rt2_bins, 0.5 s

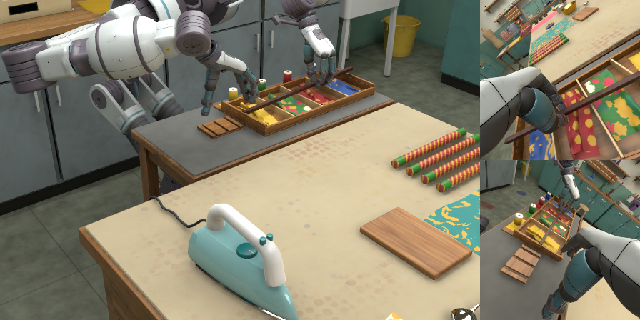R 556 -405 128, -1 0 -100, 35 94 0, 119, tips 22 -14 152, 30 130 153, 6 130 155. L 631 6 62, 3 -1 -100, -95 32 -3, 7, tips 22 -42 153, 30 -69 154, 7 -70 155. Base. Camera 1340 -1619 808, -45 73 -51, 85 52 0

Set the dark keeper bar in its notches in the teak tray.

0 128 128 128 128 128 128 0 128 128 128 128 128 128 128 128 128 128 128 126 128 128 128 255 128 128 128 128 128 128 127 128 128 128 128 128
